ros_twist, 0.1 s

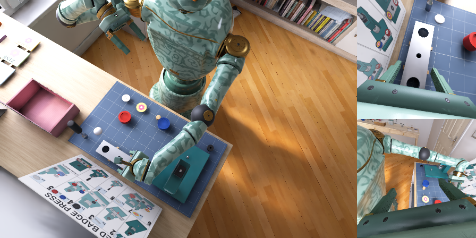R 335 -95 1140, 11 87 -48, 93 8 36, 110. L 697 71 874, -1 -56 -83, -100 1 1, 77. Base. Camera 760 278 1815, -34 -11 -93, -49 87 8

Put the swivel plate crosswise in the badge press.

right_twist: {linear: {x: 0.000, y: 0.000, z: 0.000}, angular: {x: 0.00, y: 0.00, z: 0.00}}
right_gripper: {position: 0.110}
left_twist: {linear: {x: 0.000, y: 0.000, z: 0.000}, angular: {x: 0.00, y: 0.00, z: 0.00}}
left_gripper: {position: 0.077}
cmd_vel: {linear: {x: 0.000, y: 0.000}, angular: {z: 0.00}}
